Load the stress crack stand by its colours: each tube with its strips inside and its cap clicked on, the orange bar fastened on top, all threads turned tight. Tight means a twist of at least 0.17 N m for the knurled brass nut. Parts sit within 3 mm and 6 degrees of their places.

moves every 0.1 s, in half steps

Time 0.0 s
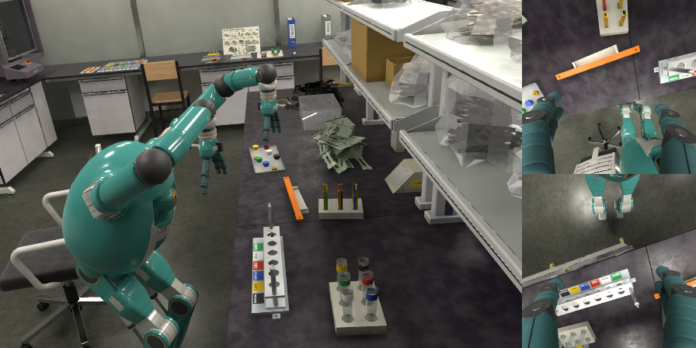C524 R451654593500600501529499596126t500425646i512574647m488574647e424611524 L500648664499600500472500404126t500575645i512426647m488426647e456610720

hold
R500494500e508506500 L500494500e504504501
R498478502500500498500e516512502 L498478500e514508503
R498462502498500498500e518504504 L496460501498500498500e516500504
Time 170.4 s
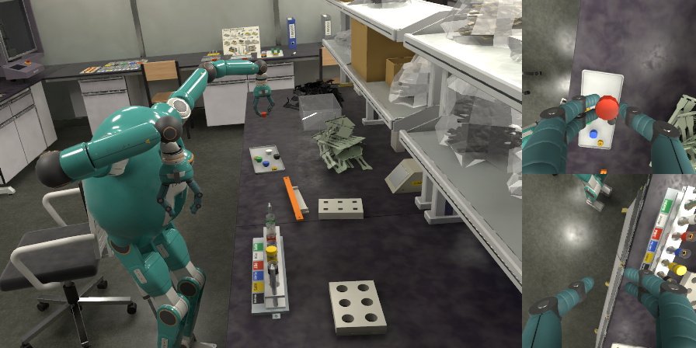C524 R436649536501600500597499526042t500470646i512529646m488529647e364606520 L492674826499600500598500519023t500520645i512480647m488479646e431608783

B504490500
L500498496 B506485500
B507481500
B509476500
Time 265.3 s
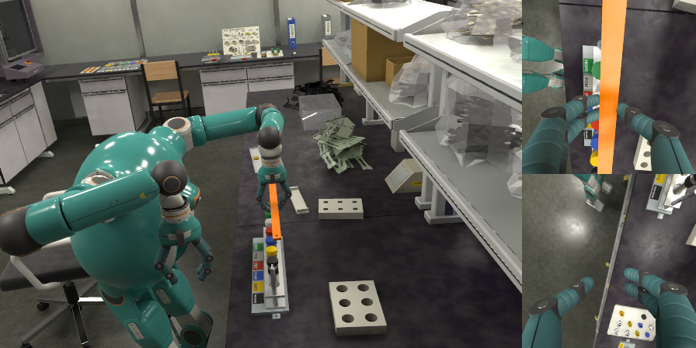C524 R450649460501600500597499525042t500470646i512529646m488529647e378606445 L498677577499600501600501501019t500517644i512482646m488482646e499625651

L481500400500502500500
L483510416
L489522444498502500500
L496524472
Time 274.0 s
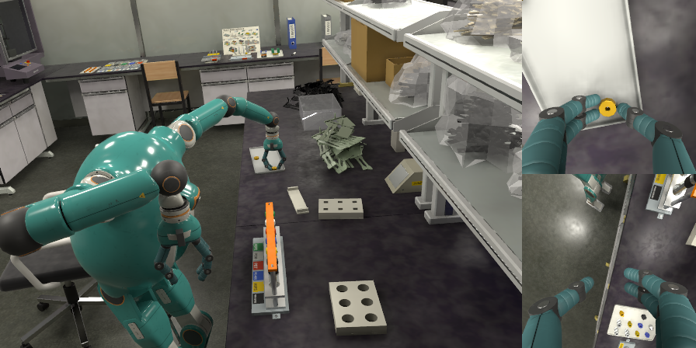C524 R450649460501600500597499525042t500470646i512529646m488529647e378606445 L500720757499600500599501484023t500520644i512480646m488480646e455627708

hold
hold
Lt500497500i500503500m500503500
Lt500491500i500504500m500504500
Lt500496500m500505500
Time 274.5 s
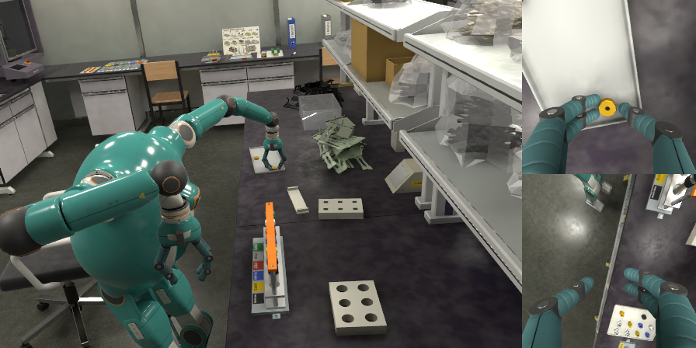C524 R450649460501600500597499525042t500470646i512529646m488529647e378606445 L500720757499600500599501484026t500522645i512479646m488479646e455627708

Lt500495500i500505500m500505500
Lt500495500i500504500m500505500
Lt500497500i500501500m500501500
Lt500496498i500501499m500503499
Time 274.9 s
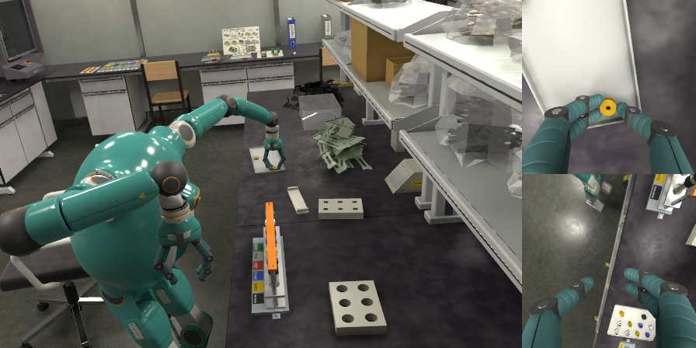C524 R450649460501600500597499525042t500470646i512529646m488529647e378606445 L500719757499600500599501484018t500518646i512484647m488483647e455627708

Lt500492496i500504498m500506497
Lt500489495i500507497m500509496
Li500506498m500508497
L500498500i500506498m500509497
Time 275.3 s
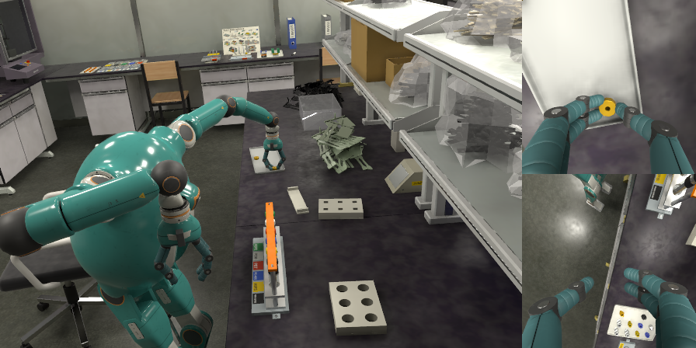C524 R450649460501600500597499525042t500470646i512529646m488529647e378606445 L500720757499600500599501484015t500516645i512485646m488484646e455628708

L500480500t500491497
L500456500
L500428500
L498410500
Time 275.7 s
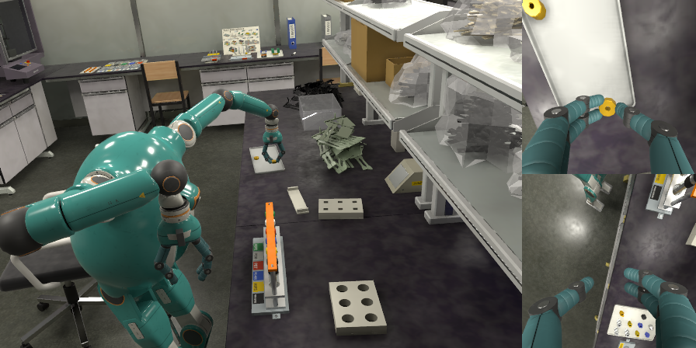C524 R450649460501600500597499525042t500470646i512529646m488529647e378606445 L500708757499600500599501484015t500516645i512485646m488484646e452621709

L500400500
L500400500
L500402500
L500406500
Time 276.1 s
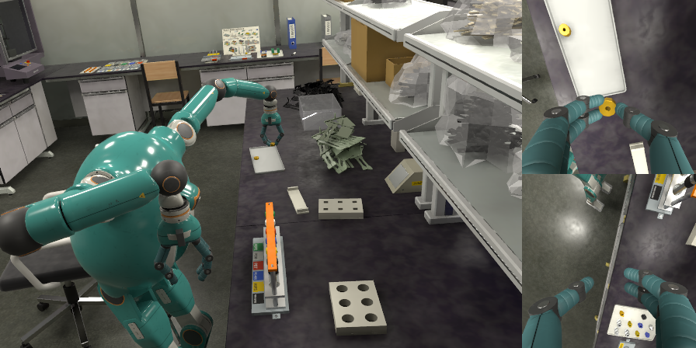C524 R450649460501600500597499525042t500470646i512529646m488529647e378606445 L500686757499600500599501484015t500516645i512485646m488484646e447610709

L500424500
L500446500
L500472500
L500492500
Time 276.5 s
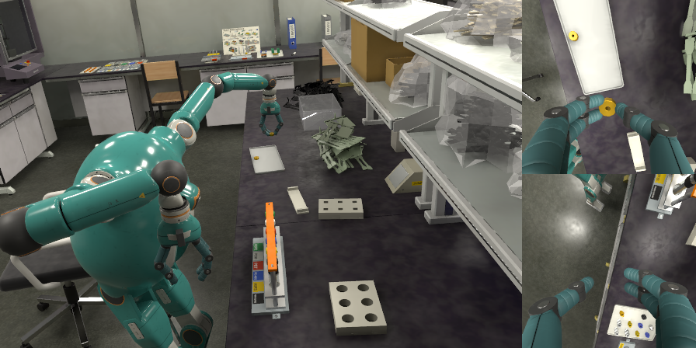C524 R450649460501600500597499525042t500470646i512529646m488529647e378606445 L500676757499600500599501484015t500516645i512485646m488484646e445607709

L500500500
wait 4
L500502500
hold
hold
hold
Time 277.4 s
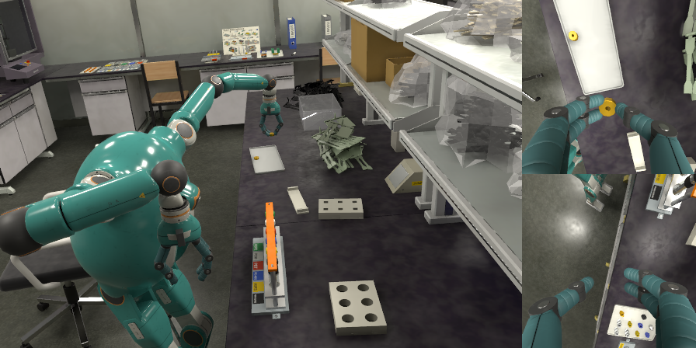C524 R450649460501600500597499525042t500470646i512529646m488529647e378606445 L500677757499600500599501483015t500516645i512485646m488484646e445607709

B502498500
B509492500
B516485500
B518483500
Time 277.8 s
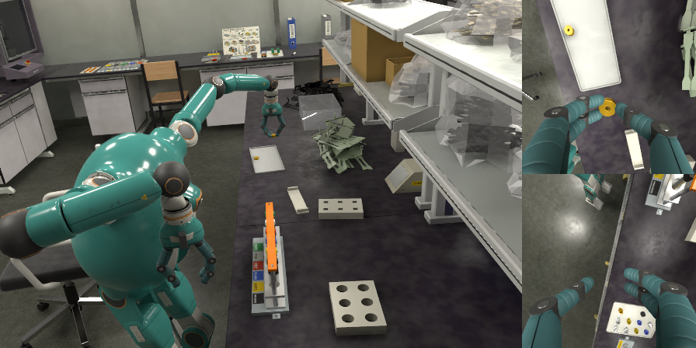C524 R453649455501600500597499525042t500470646i512529646m488529647e380606441 L503677752499600500599501484015t500516645i512485646m488484646e447607705

B513487500
hold
L494502508500500500500
hold
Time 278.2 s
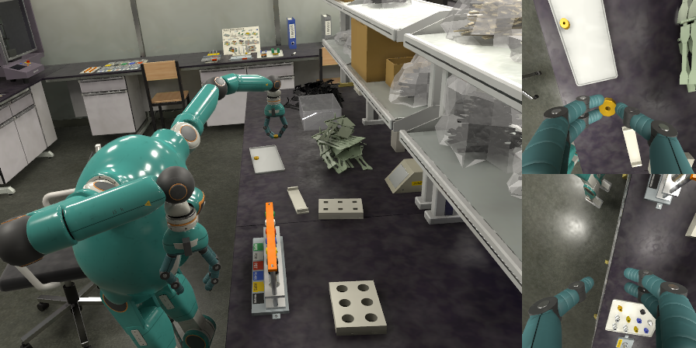C524 R455648452501600500597499525042t500470646i512529646m488529647e383606436 L504677749499600500599501484015t500516645i512485646m488484646e449607700

hold
hold
hold
hold
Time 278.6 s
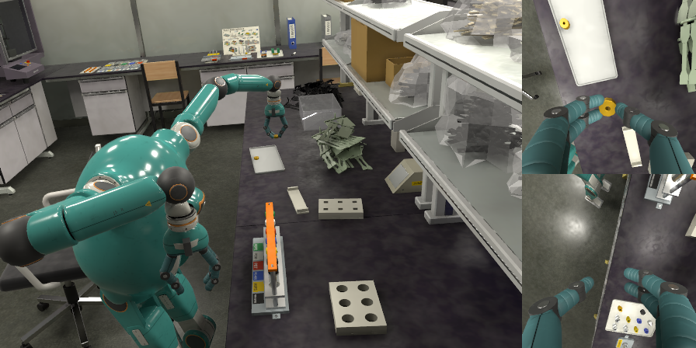C524 R455649452501600500597499525042t500470646i512529646m488529647e383606436 L505676748499600501599501483015t500516645i512485646m488484646e449607700

hold
hold
hold
L500498472500496500500
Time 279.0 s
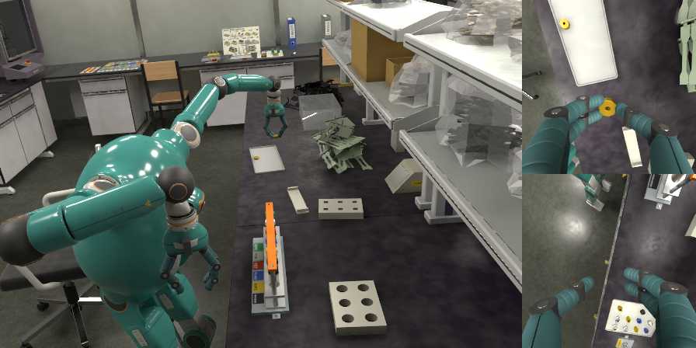C524 R455649452501600500597499525042t500470646i512529646m488529647e383606436 L505676748499600501599501484015t500516645i512485646m488484646e449607700

L497498442500492500500
L495496416500488500500
L495496396500486500500
L495496390500484500500
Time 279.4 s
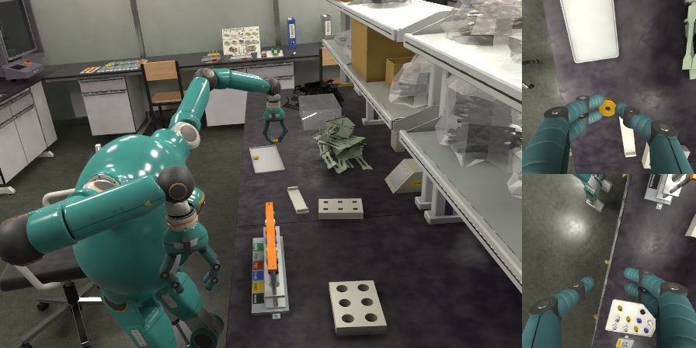C524 R455649452501600500597499525042t500470646i512529646m488529647e383606436 L504676728499600501600501493015t500516645i512485646m488484646e440597699

L495496388498484500500
L495496388498484500500
L493496390498484500500
L495496390498484500500e488488494
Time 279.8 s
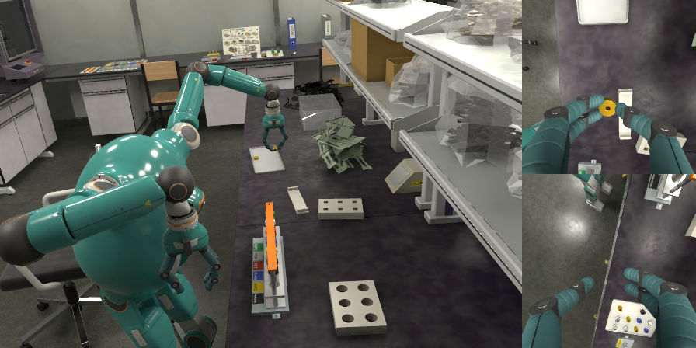C524 R455649452501600500597499525042t500470646i512529646m488529647e383606436 L502675703499600501600501506015t500516645i512485646m488484646e434590697

L495496388498482500500e494494498
L495498388500482500500
L495496390500482500500
L495498388498484502500
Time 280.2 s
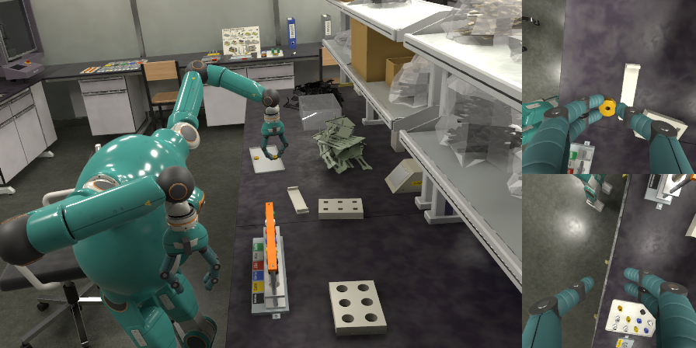C524 R455649452501600500597499525042t500470646i512529646m488529647e383606436 L501674678499600501598501519015t500516645i512485646m488484646e434589696

L497496388498484502500
L497496392498482500500
L495498390498482500500
L495496390500482500500
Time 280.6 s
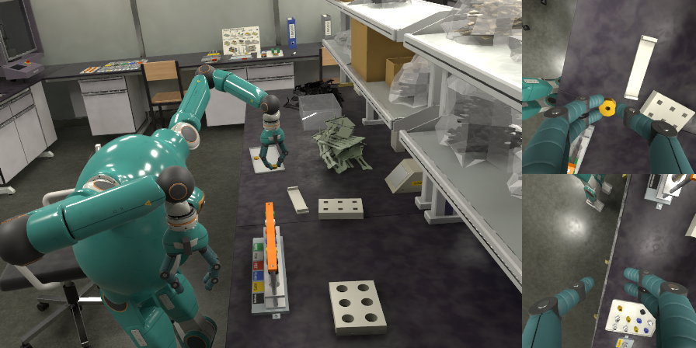C524 R455649452501600500597499525042t500470646i512529646m488529647e383606436 L500674654499600501595501530015t500516645i512485646m488484646e442594697

L497496388500482500500
L497496388498482500500
L497498390498482500500e604602483
L495498390500482500500e609590459
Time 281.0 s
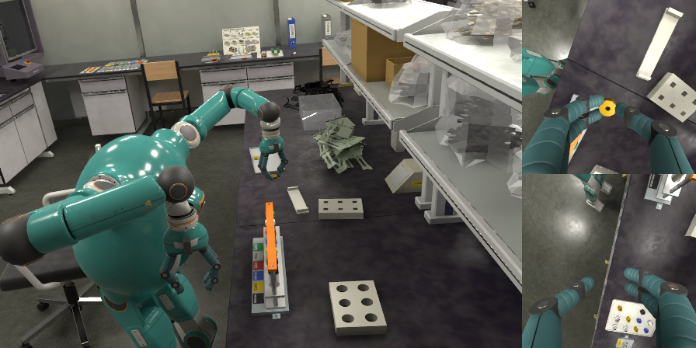C524 R455649452501600500597499525042t500470646i512529646m488529647e383606436 L499673630499600501590501543015t500516645i512485646m488484646e463615696

L495496388500482500500
L495496388498482500500
L495498388498482500500
L495498390500482500500e581516403
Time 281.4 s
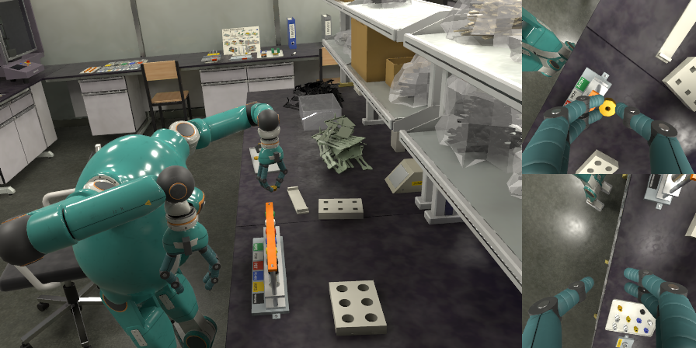C524 R455649452501600500597499525042t500470646i512529646m488529647e383606436 L498673605499600501584500554015t500516645i512485646m488484646e486629679

L495498388500482500500e571498395
L495496388498484500500e559486397
L495498388498484500500e549488395
L495496390498482500500e539482394
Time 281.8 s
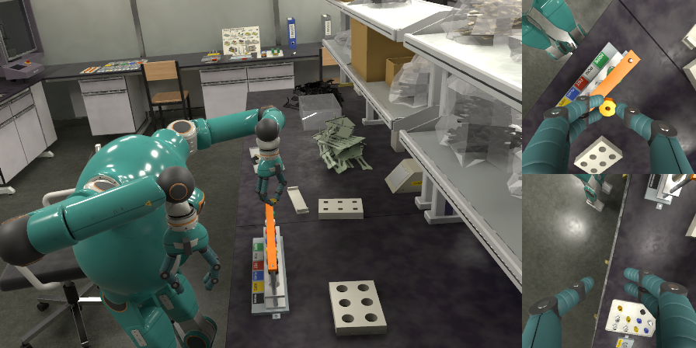C524 R455649452501600500597499525042t500470646i512529646m488529647e383606436 L497672580499600501576500565015t500516645i512485646m488484646e500627656

L495496390498482500500e529476394
L495500390498484500500e521486394
L495498390498484500500
L495498390498484500500
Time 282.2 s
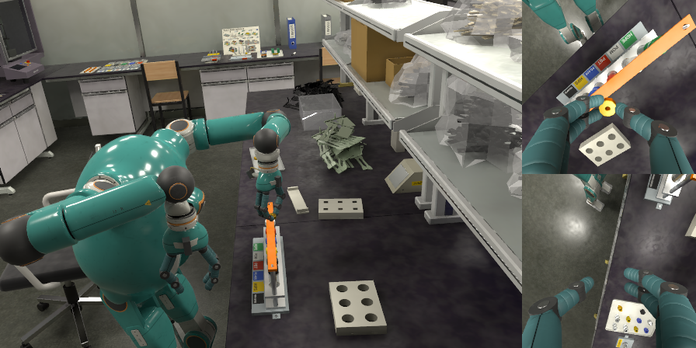C524 R455649452501600500597499525042t500470646i512529646m488529647e383606436 L497672556499600501567500574015t500516645i512485646m488484646e504624631

L497498390498484500500
L495500390500484500500
L495500388500484498500
L495500388498484498500
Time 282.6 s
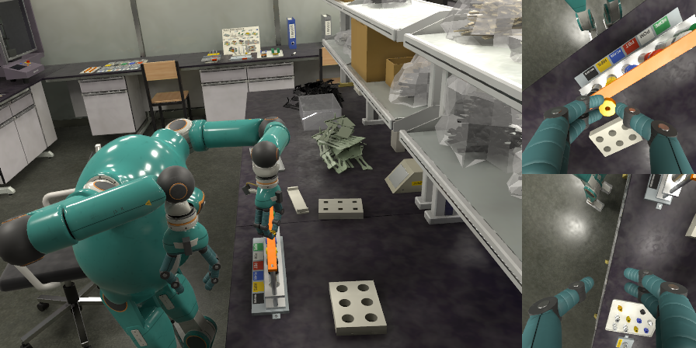C524 R455649452501600500597499525042t500470646i512529646m488529647e383606436 L496672531499600501557499582015t500516645i512485646m488484646e502623607

L495502396498484500500
L497508416498488500500
L499512442498490498500
L500508470
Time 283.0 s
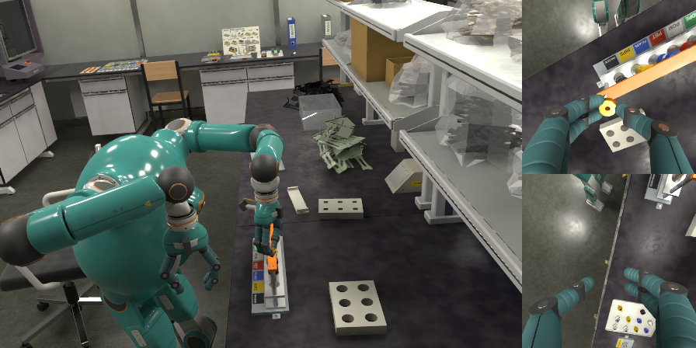C524 R455649452501600500597499525042t500470646i512529646m488529647e383606436 L495673514500600501549499587015t500516645i512485646m488484646e495622589

hold
hold
hold
hold
hold
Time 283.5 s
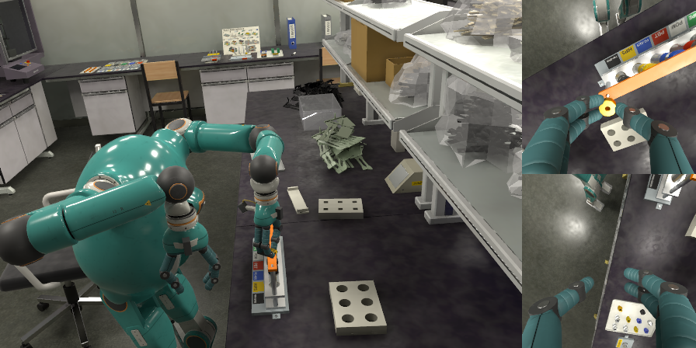C524 R455649452501600500597499525042t500470646i512529646m488529647e383606436 L495673514500600500550500587015t500516645i512485646m488484646e495622588

L500498500
hold
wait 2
L500512500498492500500
L500526500498484500500
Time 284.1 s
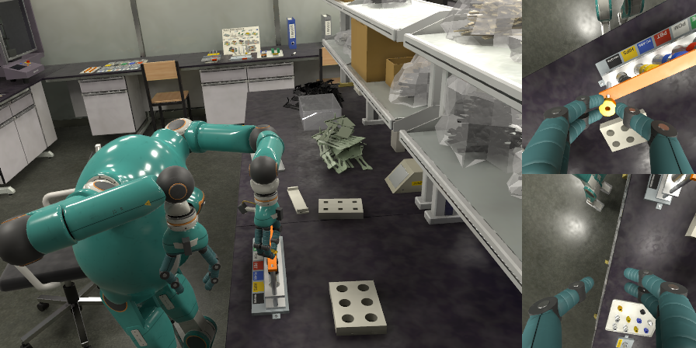C524 R455649452501600500597499525042t500470646i512529646m488529647e383606436 L495675514500600499546501589015t500516645i512485646m488484646e495623588

L500532500498482498500
L500530500496484498500
L500524500498490500500
L500516500
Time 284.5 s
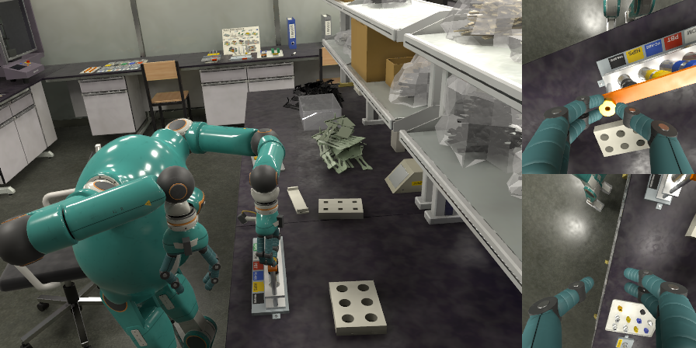C524 R455649452501600500597499525042t500470646i512529646m488529647e383606436 L495681514501600498537502593015t500516645i512485646m488484646e496626590

L500510498
L500510500
hold
hold
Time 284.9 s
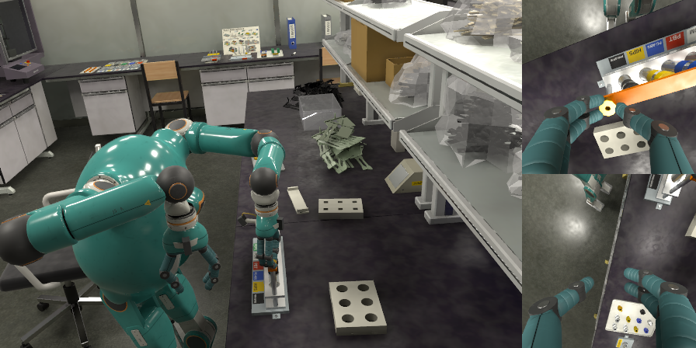C524 R455649452501600500597499525042t500470646i512529646m488529647e383606436 L495682514501600498537502593014t500517645i512485645m488485646e496627590

L502500498500522500500
L502498498500550500500i500505499m500507498
L502498498500578500500
L502498498500598500500
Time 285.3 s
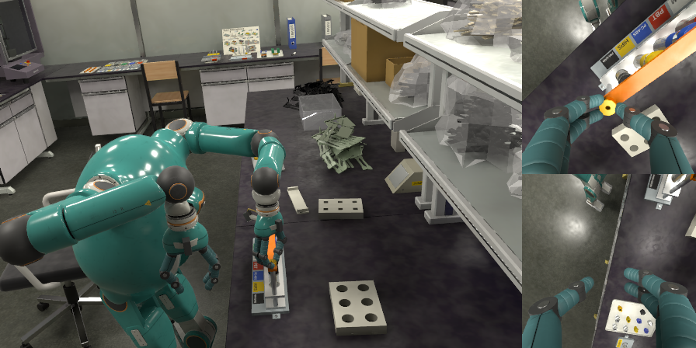C524 R455649452501600500597499525042t500470646i512529646m488529647e383606436 L495682514499600498574502567015t500517645i512485646m488485646e496627589

L502498498500604500500
L502498498500608500500
L502498496500608500500
L500498496500608500500
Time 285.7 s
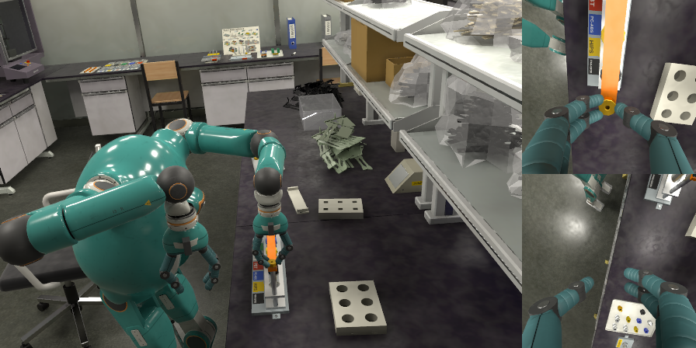C524 R455649452501600500597499525042t500470646i512529646m488529647e383606436 L495682514497600499600503493015t500516645i512485646m488484646e495627589

L500498496500608500500
L500500496498602500500
L500498498498562500500
L500498498500522500500
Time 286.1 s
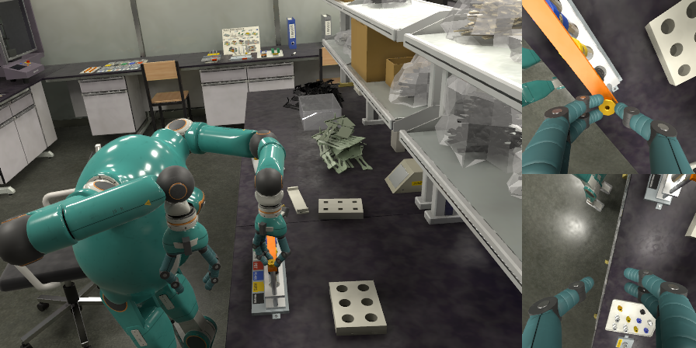C524 R455649452501600500597499525042t500470646i512529646m488529647e383606436 L495682513496600500579503439015t500516645i512485646m488484646e495627588

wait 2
Lt500494498i500505498m500506498
Lt500498499i500502499m500502499
Lt500501500i500499500m500499500
Lt500502500i500498500m500498500
L500500500t500503500i500497500m500497500
Lt500504500i500496500m500496500
Lt500505500i500494500m500494500
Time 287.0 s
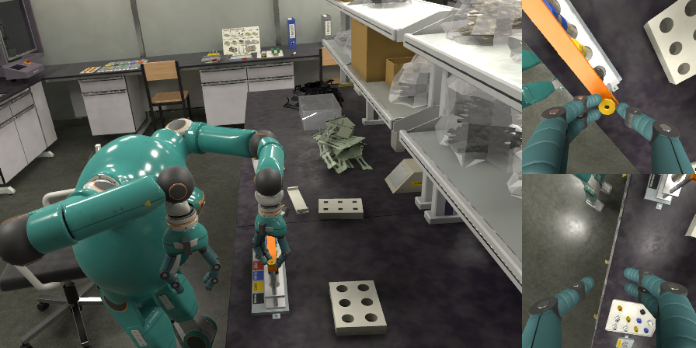C524 R455649452501600500597499525042t500470646i512529646m488529647e383606436 L495682513497600500579503438022t500520645i512481647m488481646e494627587

Lt500504500m500496500
Lt500503500i500497500
hold
L500498500
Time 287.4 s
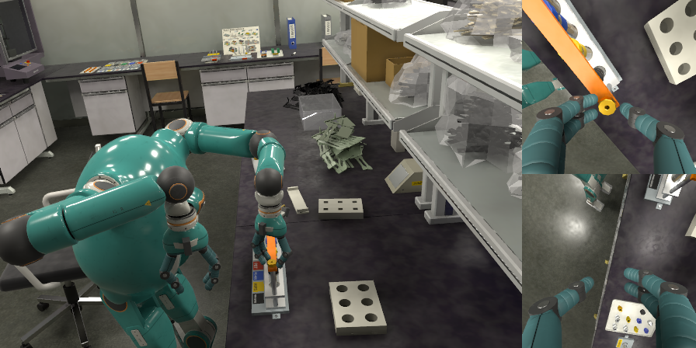C524 R455649452501600500597499525042t500470646i512529646m488529647e383606436 L495682513497600500579503439030t500524645i512476647m488477646e495627587

L500486500
L500472500
L500458500
L500452500500500498500
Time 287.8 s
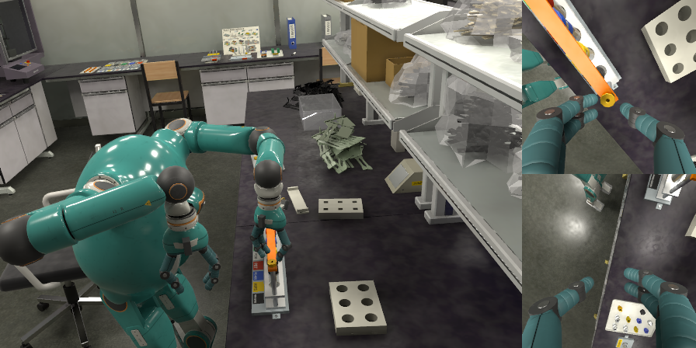C524 R455649452501600500597499525042t500470646i512529646m488529647e383606436 L496675513497600500579503439030t500524645i512476647m488477646e494624587

L500462500500500496500
L498478500500500494500
hold
L500498500500500498500
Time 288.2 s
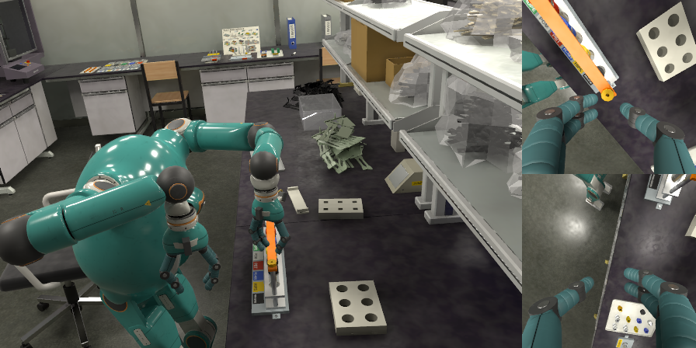C524 R455649452501600500597499525042t500470646i512529646m488529647e383606436 L495671513500600500579500439030t500524645i512476647m488477646e494620587

hold
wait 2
B496505502
B490512505
B483519508
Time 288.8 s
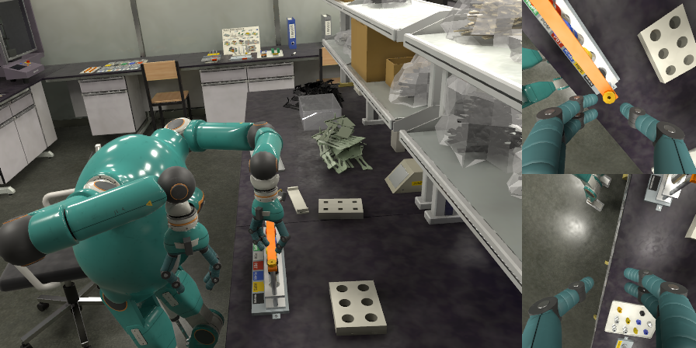C524 R455649454501600501597499526042t500470646i512529646m488529647e382606439 L495671516500600500579500439030t500524645i512476647m488477646e493620590

B478525510
B475530511
B475531512
B476528511
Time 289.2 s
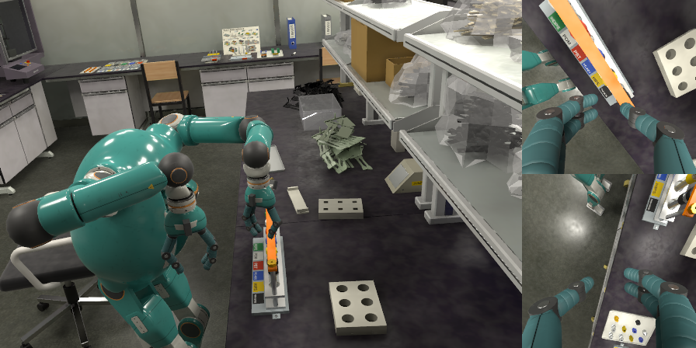C524 R452649472501600500596499529042t500470646i512529646m488529647e380606453 L490671535500600500581500442030t500524645i512476647m488477646e486620608

B479524510
L500500496 B484518508
B491510504
B497505502
